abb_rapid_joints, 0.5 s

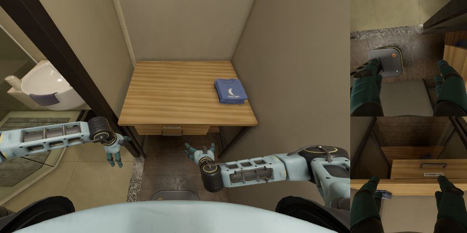R joints 44 45 -107 128 -13 -85 14, 353 -123 218, 71 -1 -71, 1 100 -1, 112, tips 18 -66 131, 19 66 131, -19 66 131, -19 -66 131. L joints 71 71 -107 123 -116 65 54, 339 265 222, 0 0 -100, 99 -10 0, 112, tips 18 66 131, 19 -66 131, -19 -66 131, -19 66 131. Torso joints 781. Base. Head 0 55. Camera 125 1 828, 57 0 -82, 0 -100 0
T_ROB_R: MoveAbsJ [43.8,45.3,-107.2,128.4,-13.2,-85.4,13.6], vmax, fine, tool0;
T_ROB_R: g_MoveTo 111.7;
T_ROB_R: Set_thumb [18.3,-66.1,130.8];
T_ROB_R: Set_index [18.6,65.7,131.2];
T_ROB_R: Set_middle [-18.6,66.2,130.9];
T_ROB_R: Set_ring [-18.6,-66.4,131.0];
T_ROB_L: MoveAbsJ [71.1,70.7,-107.0,123.5,-116.4,65.4,53.7], vmax, fine, tool0;
T_ROB_L: g_MoveTo 111.7;
T_ROB_L: Set_thumb [18.4,66.0,130.8];
T_ROB_L: Set_index [18.6,-66.2,131.2];
T_ROB_L: Set_middle [-18.6,-66.5,131.2];
T_ROB_L: Set_ring [-18.6,66.5,131.3];
Set_torso [781.3];
Set_base [0.0,0.0,0.0];
Set_head [0.0,55.0];

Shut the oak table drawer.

Stop;
